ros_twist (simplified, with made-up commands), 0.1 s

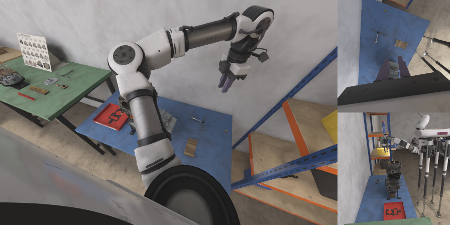R 696 -47 489, 1 2 -100, -86 -51 -2, 24. Base. Head 21 50. Camera 241 28 791, 60 23 -77, 36 -93 0

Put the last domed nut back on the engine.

twist: {linear: {x: 0.100, y: -0.211, z: -0.138}, angular: {x: 0.05, y: -0.06, z: 0.72}}
gripper: {position: 0.024}
cmd_vel: {linear: {x: 0.000, y: 0.000}, angular: {z: 0.00}}
head: {pan: 0.00, tilt: 0.00}
